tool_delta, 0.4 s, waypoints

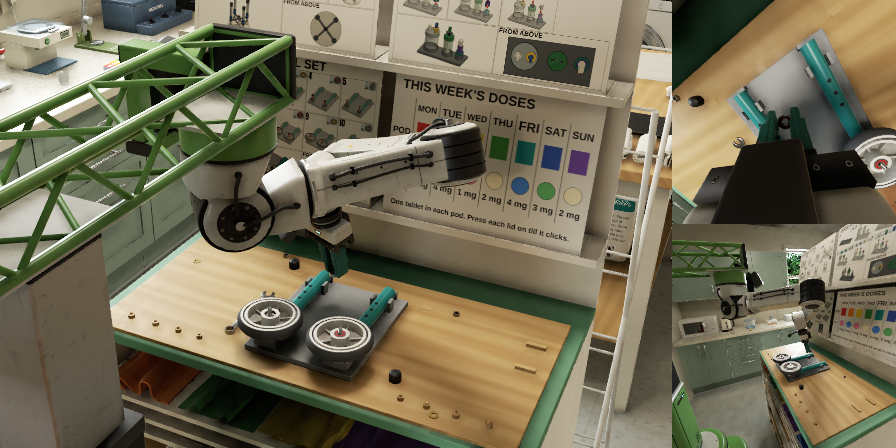R 9 944 1580, 18 97 16, 65 0 -76, 20. Base. Camera 1059, 0 47 88, 100 -1 0

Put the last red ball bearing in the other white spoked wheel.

R376510449498500509480 B500500500
